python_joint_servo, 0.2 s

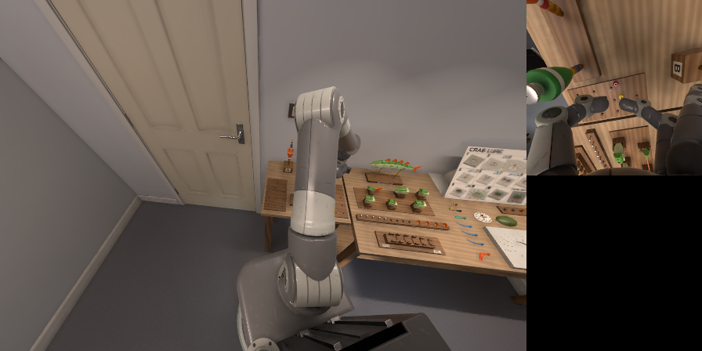R joints 16 45 -35 102 21 53 -42, 460 -370 104, -2 1 -100, 76 -65 -2, 15, tips 0 -21 158, 30 123 159, 0 18 160, -30 122 160. Torso joints 827. Camera 14 134 871, 61 -18 -77, -29 -96 0
arm.servo_j([0.279, 0.793, -0.613, 1.784, 0.367, 0.922, -0.740])
arm.gripper.move(0.015)
arm.move_thumb(0.000, -0.021, 0.158)
arm.move_index(0.030, 0.123, 0.159)
arm.move_middle(0.000, 0.018, 0.160)
arm.move_ring(-0.030, 0.122, 0.160)
torso.move(0.827)

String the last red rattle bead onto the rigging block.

arm.servo_j([0.301, 0.863, -0.586, 1.776, 0.456, 0.856, -0.756])
arm.move_index(0.030, 0.125, 0.157)
arm.move_middle(0.000, 0.018, 0.161)
arm.move_ring(-0.030, 0.126, 0.156)
